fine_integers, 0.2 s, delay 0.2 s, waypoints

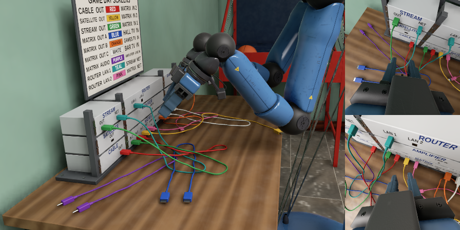R 551 203 139, 50 32 -80, 53 -85 -1, 27. L 484 423 175, 67 12 -73, 18 -98 0, 32. Base. Camera 168 1279 446, 31 -90 -30, -95 -31 -6
55118,20333,13914,-27196,-7703,-8948,2681,48366,42300,17459,-28516,-2503,-11196,3182,0,0,0

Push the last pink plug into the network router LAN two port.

55063,16250,16302,-24192,-13664,-7030,2681,48344,42303,17503,-28513,-2509,-11191,3182,-28,-3,2
